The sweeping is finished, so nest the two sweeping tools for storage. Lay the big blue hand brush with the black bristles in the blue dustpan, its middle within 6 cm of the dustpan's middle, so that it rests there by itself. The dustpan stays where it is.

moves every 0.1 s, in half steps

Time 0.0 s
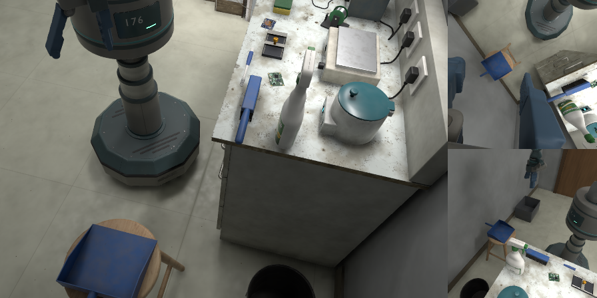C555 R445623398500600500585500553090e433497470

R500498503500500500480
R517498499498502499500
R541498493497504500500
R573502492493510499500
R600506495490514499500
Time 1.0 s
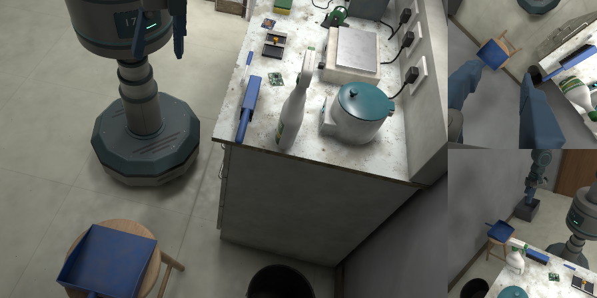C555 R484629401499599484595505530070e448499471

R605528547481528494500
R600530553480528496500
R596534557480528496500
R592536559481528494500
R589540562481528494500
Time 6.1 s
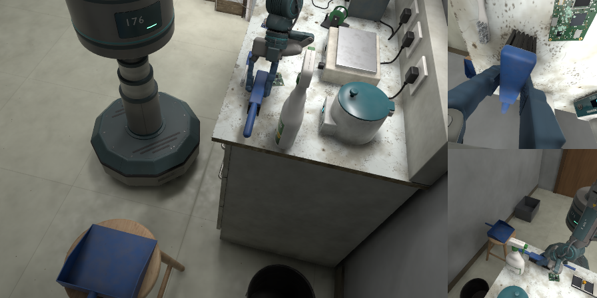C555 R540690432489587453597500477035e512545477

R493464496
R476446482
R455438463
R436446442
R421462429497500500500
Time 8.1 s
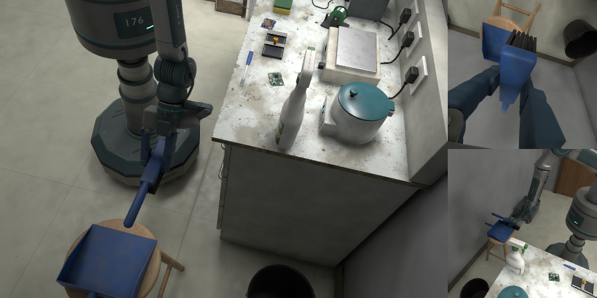C555 R470697366488584448597500477035e466550426

R424554431
R427558434496500502500
R429560435
R433566437496500502500
R436570439
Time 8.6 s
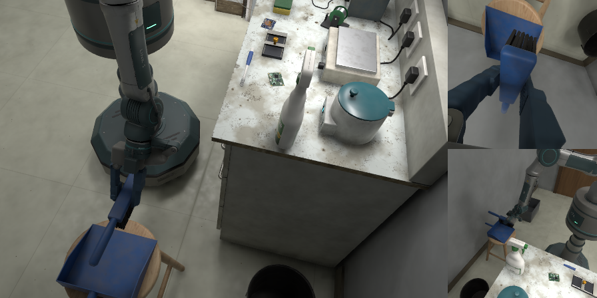C555 R452713349487583446597500477035e451568415

R439578445496500502500
R444582449
R452590455
R459594459496500499500
R468592470
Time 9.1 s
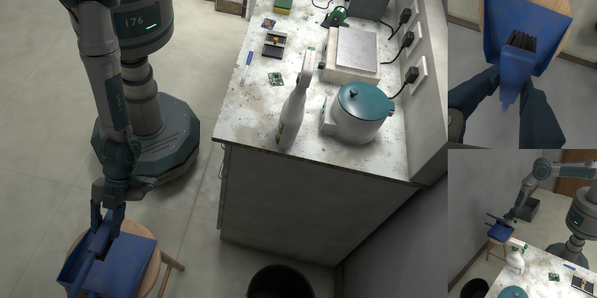C555 R438735336487582445597500477035e440594410

R479582479
R488564487
R495548493
R501528498499500502500
hold
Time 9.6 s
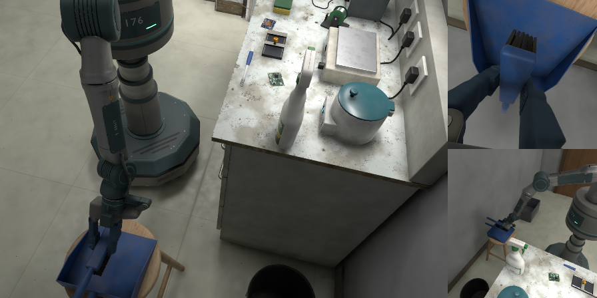C555 R434752333487582444597500477035e437613413

hold
hold
hold
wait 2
R500496506
hold
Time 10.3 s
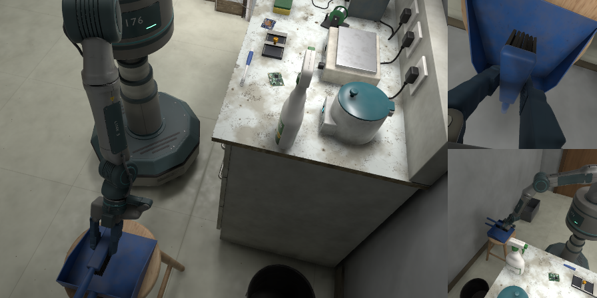C555 R434752333487582444597500477035e437614413

R502496504
hold
hold
hold
R502512510
R504530517
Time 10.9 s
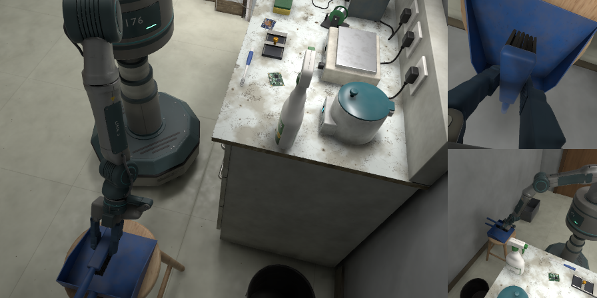C555 R435753333487582444597500477035e438615413

R504542520
R502536513
R501532508
R500526506
R500518503
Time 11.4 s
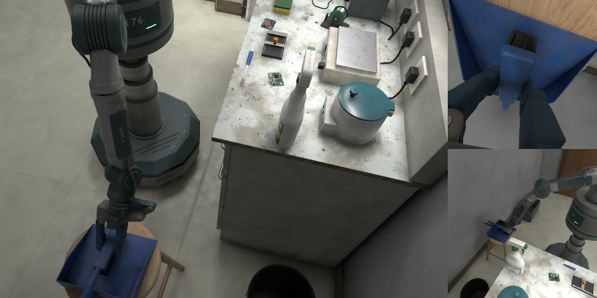C555 R435763336486582444597500477035e438625416

R500510503
R499504504
hold
hold
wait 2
R500496503500500500535
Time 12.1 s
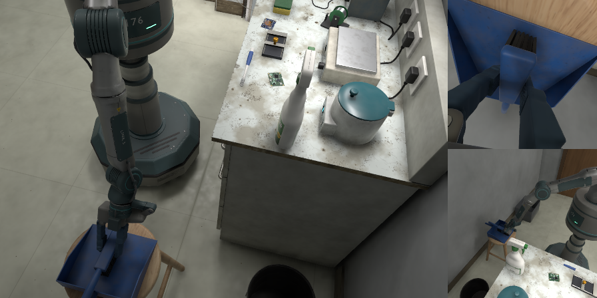C555 R435765336487582444597500477035e438628417

hold
hold
hold
hold
hold
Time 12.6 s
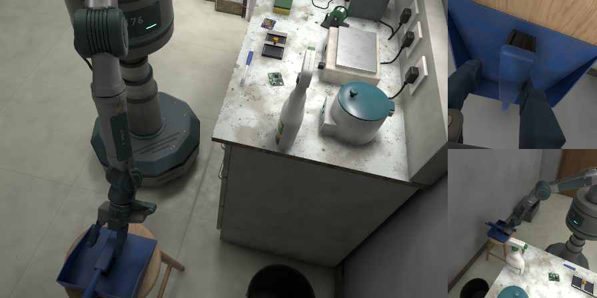C555 R435765336487582444597500477070e438628417

R500494503
R503482505
R508468509
R511450515
R510438522
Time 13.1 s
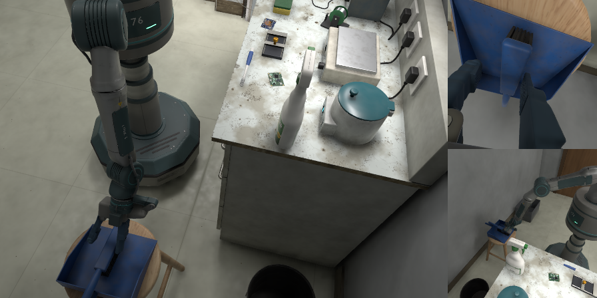C555 R437758337487582444597500477070e439621415

R509424523503500500500
R506420527507500498500
R505422525507500498500
R505430525507500498500
R504444520
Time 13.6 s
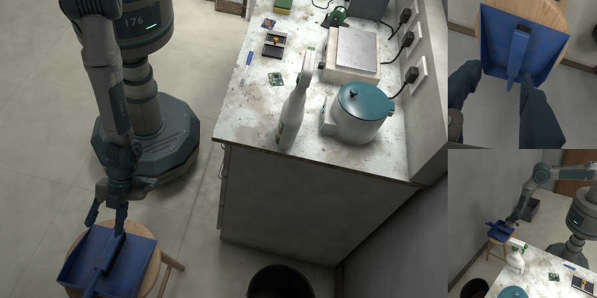C555 R439740343488584447597500477070e441598411

R504458514
R502478510
R500488506
hold
hold
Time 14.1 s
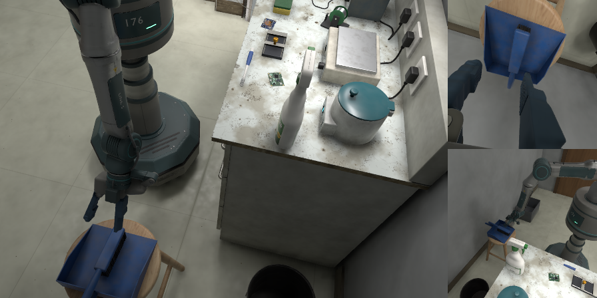C555 R439736344488584448597500477070e441591411

hold
hold
hold
hold
hold
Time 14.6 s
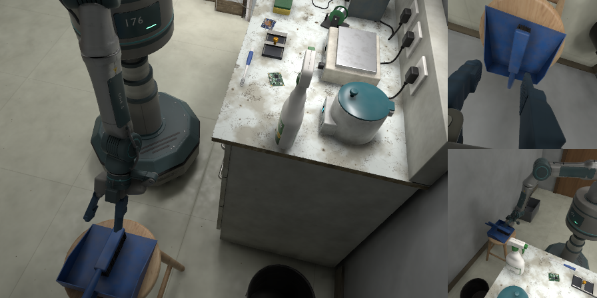C555 R439736344488584448597500477070e441592411

done
